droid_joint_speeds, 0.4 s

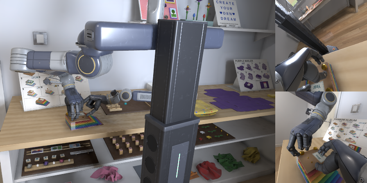R joints 44 31 -99 95 41 -19 23, 421 123 70, 1 68 -73, 78 45 43, 32, tips 15 24 124, 24 70 125, 7 71 126, -10 40 66, -22 39 59. L joints 38 84 -108 79 114 -96 -134, 389 203 72, 0 0 -100, 99 12 0, 31, tips 15 -23 124, 24 -69 125, 6 -69 125, -10 -41 61, -22 -40 56. Torso joints 585. Base. Camera -657 515 556, 79 -53 -30, -54 -84 6

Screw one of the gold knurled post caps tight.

[0.00, 0.00, 0.00, 0.00, 0.00, -0.01, 0.00, 0.56, 0.000, 0.000, 0.000, 0.000, 0.000, 0.000, 0.000, 0.000, 0.000, 0.000, 0.000, 0.000, 0.000, 0.000, 0.000, 0.78, -0.08, 0.07, 0.41, 0.22, 0.89, 1.48, 0.69, 0.000, 0.000, 0.000, 0.000, 0.000, 0.000, 0.000, 0.000, 0.000, 0.000, 0.000, 0.006, -0.001, 0.000, 0.003, -0.002, 0.000, 0.000, 0.000]
